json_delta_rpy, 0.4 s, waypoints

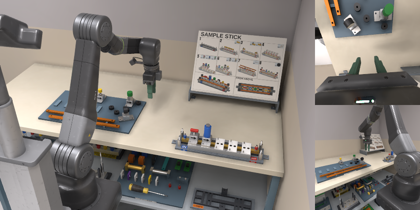R 582 -133 139, 0 0 -100, 100 0 0, 41. Base. Camera -699 -518 933, 81 23 -54, 26 -96 -1

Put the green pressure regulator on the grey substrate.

{"arm": {"position": {"x": 75.5, "y": 137.9, "z": -32.7}, "rotation": {"roll": 0.3, "pitch": -0.2, "yaw": 0.0}}}
